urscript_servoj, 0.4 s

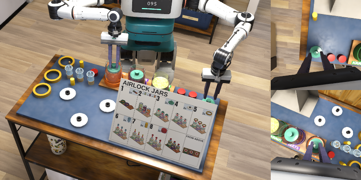R joints 96 50 -83 129 -98 94 -100, 416 -178 142, 31 -1 -95, -4 -100 0, 22. L joints 95 47 -95 80 93 -89 31, 538 309 81, 0 0 -100, -4 -100 0, 38. Torso joints 377. Base. Camera 1689 -67 1318, -69 0 -73, -4 100 4
servoj([1.6721, 0.8670, -1.4459, 2.2472, -1.7062, 1.6353, -1.7378]) # right
rq_move(210) # right
servoj([1.6531, 0.8255, -1.6555, 1.4017, 1.6283, -1.5523, 0.5340]) # left
rq_move(178) # left
set_torso([0.377])
set_base([0.000, 0.000, 0.0000])

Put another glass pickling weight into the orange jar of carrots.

servoj([1.6655, 0.8617, -1.4520, 2.2404, -1.7102, 1.6348, -1.7397]) # right
rq_move(180) # right
servoj([1.6473, 0.8254, -1.6563, 1.4011, 1.6254, -1.5470, 0.5336]) # left
set_base([0.000, 0.000, -0.0003])
